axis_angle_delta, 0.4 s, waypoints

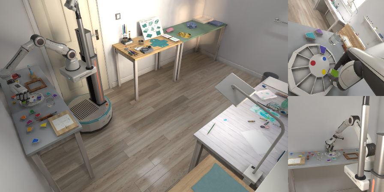R 682 166 44, 20 10 -98, -34 94 3, 15, tips 22 39 176, 22 89 177, 10 64 89, -14 61 79, -31 59 72. Base. Camera 939 1868 1196, -58 -51 -64, -66 75 0

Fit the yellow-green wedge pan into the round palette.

position: -0.1 -0.1 -0.3; rotation: -0.38 0.93 0.00 5.5; gripper: 0.0; thumb: 0.1 1.1 -0.2; index: 0.2 -0.9 -0.2; middle: 0.0 0.0 0.1; ring: 0.0 0.0 0.0; little: 0.1 0.0 0.0
